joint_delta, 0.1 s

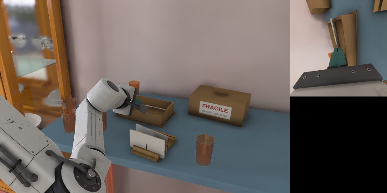R joints 90 52 -111 120 3 -49 -36, 867 -154 79, 87 -2 -49, -49 1 -87, 2. Torso joints 408. Base. Camera 136 -533 461, 83 40 -39, 43 -90 0

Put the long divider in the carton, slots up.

R469539520511560458505499 B500500500
